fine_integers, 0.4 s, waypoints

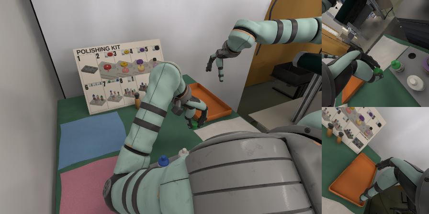R 576 -62 210, 0 0 -100, 100 0 0, 81, tips 13 -10 103, 18 89 104, 3 90 105. L 385 111 145, 1 0 -100, -4 100 0, 14, tips 13 -26 104, 18 -51 105, 3 -53 105. Base. Camera -11 349 532, 78 -25 -58, -30 -95 0
57620,-6172,20988,-22198,-22207,38,8060,1259,-1032,10330,1784,8896,10429,337,8961,10529,38513,11069,14458,-650,31351,26,1389,1263,-2568,10437,1807,-5114,10488,256,-5319,10541,0,0,0

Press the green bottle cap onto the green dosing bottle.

57624,-6157,21015,-22204,-22212,18,8060,1258,-1031,10331,1784,8896,10429,337,8961,10529,35056,9754,14236,-46,31500,1,0,1501,-4942,9536,1695,-3670,9916,344,-4363,10137,2,-1,0
